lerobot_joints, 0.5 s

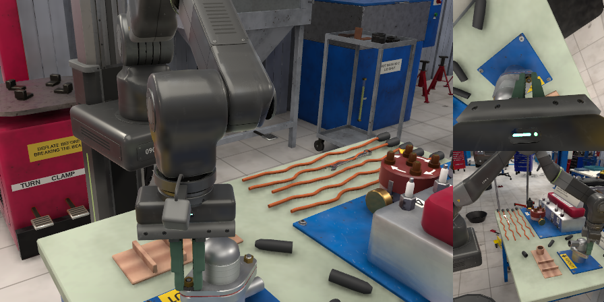R joints 22 60 60 0 60 14, 624 -303 93, 0 0 -100, -60 -80 0, 11. Torso joints 502. Camera 1006 -579 465, -69 61 -39, 66 75 1
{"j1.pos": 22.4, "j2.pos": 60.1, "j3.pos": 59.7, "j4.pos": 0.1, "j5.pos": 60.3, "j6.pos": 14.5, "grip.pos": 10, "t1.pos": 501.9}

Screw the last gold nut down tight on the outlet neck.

{"j1.pos": 22.7, "j2.pos": 59.7, "j3.pos": 60.5, "j4.pos": -0.1, "j5.pos": 59.7, "j6.pos": 55.1, "grip.pos": 0, "t1.pos": 501.9}
